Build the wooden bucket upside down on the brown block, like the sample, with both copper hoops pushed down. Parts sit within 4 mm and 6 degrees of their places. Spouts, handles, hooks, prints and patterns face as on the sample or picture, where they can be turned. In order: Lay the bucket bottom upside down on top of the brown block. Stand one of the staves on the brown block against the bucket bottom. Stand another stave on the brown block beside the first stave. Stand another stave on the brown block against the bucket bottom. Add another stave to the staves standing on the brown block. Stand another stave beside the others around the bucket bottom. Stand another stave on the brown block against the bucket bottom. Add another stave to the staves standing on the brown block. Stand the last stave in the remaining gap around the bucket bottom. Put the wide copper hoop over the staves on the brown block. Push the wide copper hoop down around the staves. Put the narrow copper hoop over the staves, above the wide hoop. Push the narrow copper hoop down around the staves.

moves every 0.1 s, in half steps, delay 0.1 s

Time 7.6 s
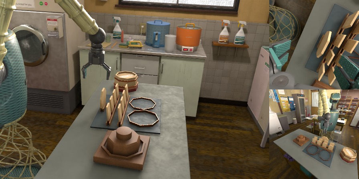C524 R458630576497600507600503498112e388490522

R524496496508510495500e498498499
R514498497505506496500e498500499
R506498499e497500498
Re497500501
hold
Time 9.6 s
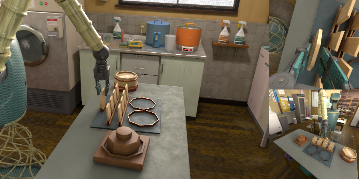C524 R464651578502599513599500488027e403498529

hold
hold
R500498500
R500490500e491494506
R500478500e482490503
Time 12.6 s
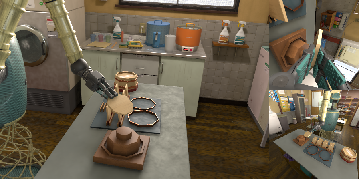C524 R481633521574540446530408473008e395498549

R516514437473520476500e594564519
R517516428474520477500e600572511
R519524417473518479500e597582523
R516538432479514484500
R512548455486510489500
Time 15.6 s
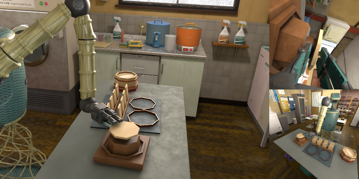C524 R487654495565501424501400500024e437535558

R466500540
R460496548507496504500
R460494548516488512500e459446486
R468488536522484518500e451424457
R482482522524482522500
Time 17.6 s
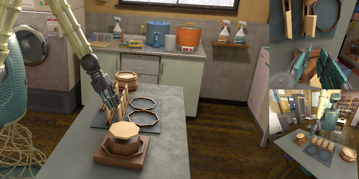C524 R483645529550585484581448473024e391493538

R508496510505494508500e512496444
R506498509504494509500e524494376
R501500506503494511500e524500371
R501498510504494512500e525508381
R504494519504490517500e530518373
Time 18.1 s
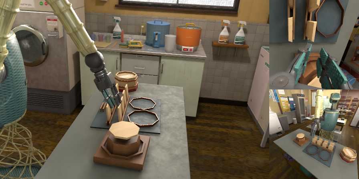C524 R484645531543590489586456476024e395493520

R506496520505488522500e537528374
R509498522505488527500e543540378
R510496530505486529500e554556380
R508496536505484529500
R513500536506486525500
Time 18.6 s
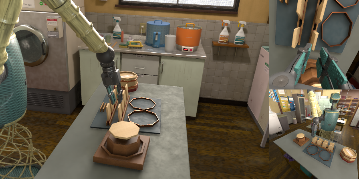C524 R486643539519598497597481486024e409505482

R511508531504492517500
R507514516500496507500
R500512504
R500506500
hold
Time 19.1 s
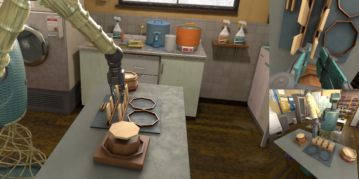C524 R488646543511599499599489490024e415510480

R500500500
hold
hold
hold
R501498503
hold
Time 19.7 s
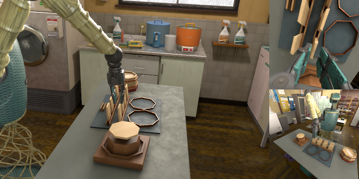C524 R488646543511599499599489490024e415510480

hold
hold
R501520498500502500500
R501536498500504500500
R501534498
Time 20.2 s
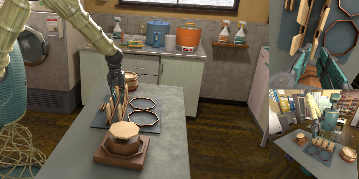C524 R488650543511599499599489489024e417511482

R501522498
R500510500
hold
hold
R500500500500500500476
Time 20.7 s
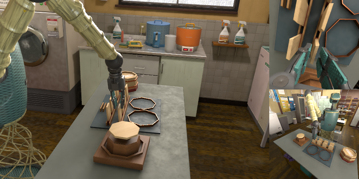C524 R488653543511599499599489489024e419512484

hold
hold
hold
R497498501
R497492501
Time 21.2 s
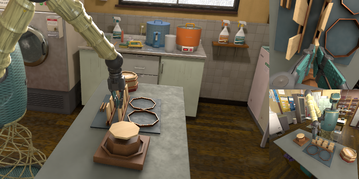C524 R488653543512599499599488489008e419512484

R497480501
R497458501500502500500
R499438497499502497500e465482473
R503420483501508491500
R510410466503514483500
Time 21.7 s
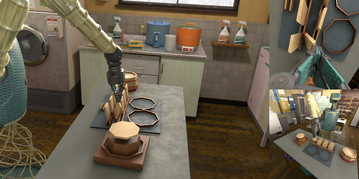C524 R488642542514599499598486487000e414509480

R508434465503514483500
R503474483
R502500497
hold
hold
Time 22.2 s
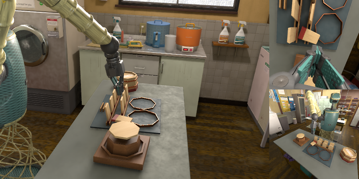C524 R490632536522598499595478479000e402503476

hold
R504496500500500500540
R510496499502498501540
R517504499506490501540
R526516500510480499540
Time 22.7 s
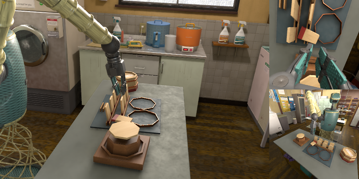C524 R492631536521598502596479482041e403505473

R529522499514474500530
R523520500517470503500
R519518500518468504500
R519518500518468504500
R519518500517468506500
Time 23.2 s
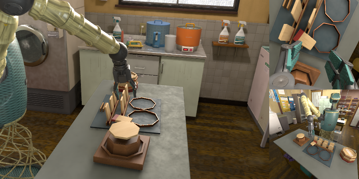C524 R498636536516597520598483504071e411519455

R518516502517468506500
R516516501517468506500
R516518501516468508500
R518518502515470510500
R518518502515470510500
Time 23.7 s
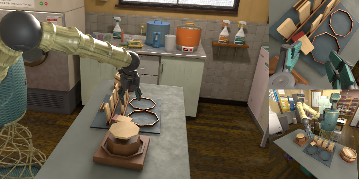C524 R503642536498592539593488534071e422546437

R515518502514468511500
R513520501514468511500
R513522501513468513500
R512522500511468512500
R512520500510468514500
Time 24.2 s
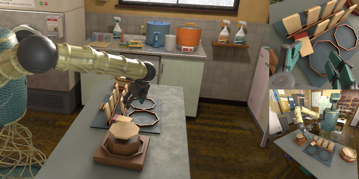C524 R507647536477586546581491558071e431559437

R512520500509468515500
R511522502509468515500
R509524501509468515500
R507524500507468516500
R506524501505468518500
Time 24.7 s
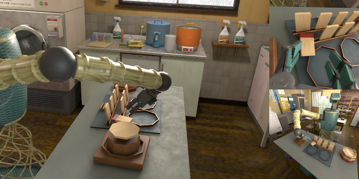C524 R510653535448575541558496581071e445571449

R504526500504468517500
R504528500504470517500
R502532501503474514500
R497538501503478511500
R492530502500488507500
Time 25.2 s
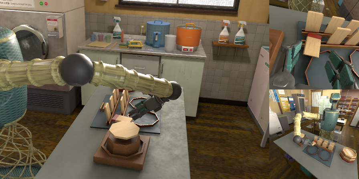C524 R511662535429565527535499594071e456580462

R488518504
hold
R496500502
R499500502
hold
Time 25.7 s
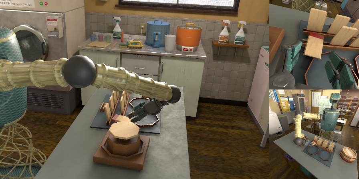C524 R509665536428564526534500594071e456581463

R497500501
R490508505
R480518509e497510489
R472526511
R469528511
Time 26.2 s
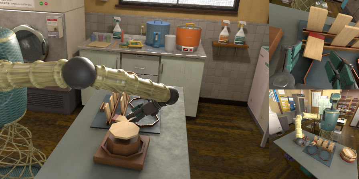C524 R507668537428564526534500594071e456582462

R476518508
R487510506498500499500
R493504503
hold
hold
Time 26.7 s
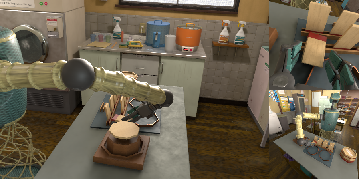C524 R502672538428565526534500594071e455583460

R500498500500500500460
R500498500500500500460
R499498502500500500460
R499500502500500500460
R499498502500500500490
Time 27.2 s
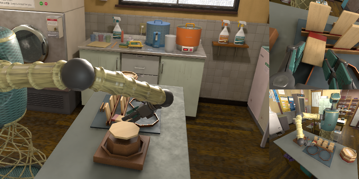C524 R502671538428565526534500594057e455583460

R500490500500500500490
R500480500500500500490
R499458502
R498436503498500496500
R495416504495498485500
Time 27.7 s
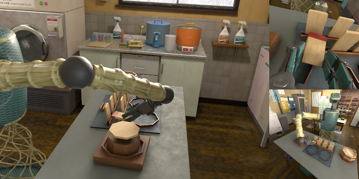C524 R502663539429566525534500594057e454578459

R491410506492496476500
R489418510489494469500
R487432513488494466500
R484442518490494468500
R478446524491494466500e463442488
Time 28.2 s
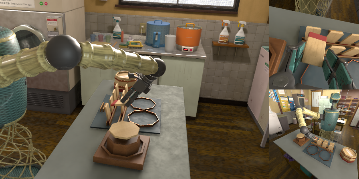C524 R499642542450585516529500596057e444559455

R469452530489494465500e461444490
R464460534489494465500
R461472539491494466500
R457482542491496466500
R455488542491496466500
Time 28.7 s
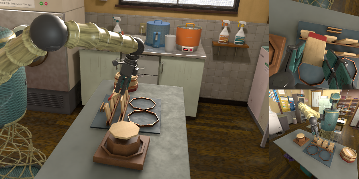C524 R490634550477597506525500597057e435546454

R455492542494494465500
R456494543494494465500e473448523
R455494545494494465500e473444535
R453492544494494465500e471440543
R453492544494494465500e468438551
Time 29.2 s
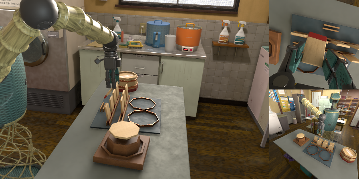C524 R478632562511599498519500598057e427530461

R453494544494494465500e469438561
R456500543494494465500e469440572
R456506543494494465500e470442582
R457516542494496465500e476448594
R460536537496496465500e487458610
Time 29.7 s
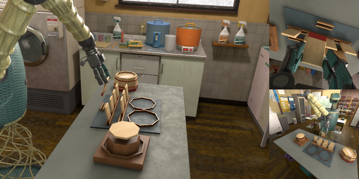C524 R466632574544589493514500599057e418513479

R465556533497494467500e505476619
R476566523498494477500e526502601
R490564512499498487500e539520574
R498546503500500493500e533522542
R498526499
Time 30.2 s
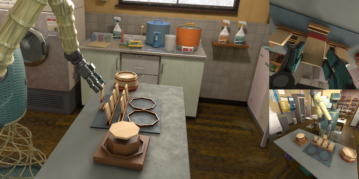C524 R460648580564576493511500599057e423510508

R497510501
hold
R500500500
hold
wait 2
R504510500498500499500
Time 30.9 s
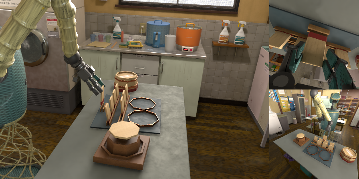C524 R459649580564576493511500599057e424511509

R507520500497500498500
R504520500
R502512501
R500506500
hold
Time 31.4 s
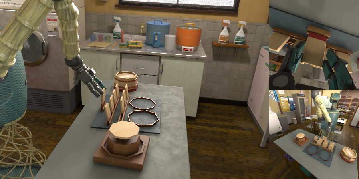C524 R460653580565576492511501599057e426513513

R502502501
R503502499
R500506500
R498510499
R497516501
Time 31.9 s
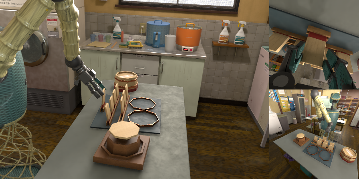C524 R461654580565576492511501599057e427514513

R497518501
R500516500498502499500
R499512502
R497508501501500498500e510510504
Re508508498
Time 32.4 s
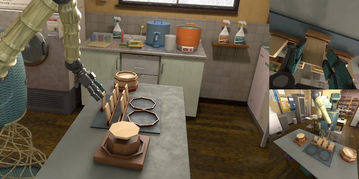C524 R460659580565575491512502599057e430517517

hold
R500502500499500502500
hold
hold
R500502500499500502520
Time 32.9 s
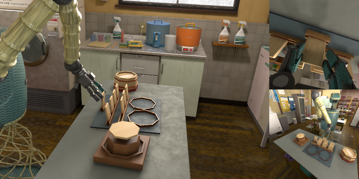C524 R460659580566575492511501599057e431517517

hold
hold
hold
R499494502
R494488501
